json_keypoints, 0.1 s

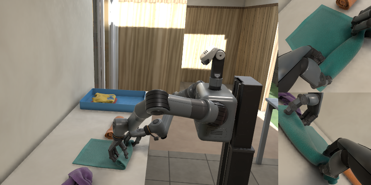R 510 -85 824, 44 -2 -90, 87 24 42, 13, tips 17 34 123, 25 64 125, 6 65 124, -14 60 121. L 523 87 844, -48 2 -88, -84 30 46, 32, tips 17 -23 124, 26 -72 125, 6 -72 125, -15 -71 121. Base. Camera 321 1264 1605, 10 -95 -30, -99 -11 3
{"right": {"points": [457.7, -82.3, 931.6, 495.8, -88.6, 816.7, 525.0, -80.5, 830.8], "thumb": [17.0, 34.4, 122.9], "index": [25.0, 63.6, 124.5], "middle": [5.6, 65.2, 124.5], "ring": [-13.7, 59.7, 121.3]}, "left": {"points": [579.7, 84.8, 949.2, 500.7, 95.2, 855.7, 544.7, 79.7, 831.6], "thumb": [16.8, -22.7, 123.7], "index": [25.8, -71.8, 125.0], "middle": [5.6, -71.6, 124.9], "ring": [-14.8, -71.5, 120.9]}, "base": [0.0, 0.0, 0.000]}

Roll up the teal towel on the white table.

{"right": {"points": [458.3, -82.1, 930.9, 497.3, -88.2, 816.5, 524.5, -80.6, 829.6], "thumb": [17.0, 35.5, 122.9], "index": [25.1, 61.9, 123.8], "middle": [5.6, 64.6, 124.0], "ring": [-13.7, 59.1, 121.3]}, "left": {"points": [562.9, 85.9, 953.9, 487.8, 98.0, 854.5, 550.6, 76.9, 829.7], "thumb": [16.8, -10.9, 123.8], "index": [26.8, -82.1, 125.0], "middle": [5.6, -82.9, 124.9], "ring": [-15.8, -82.3, 120.9]}, "base": [0.1, 0.0, 0.000]}
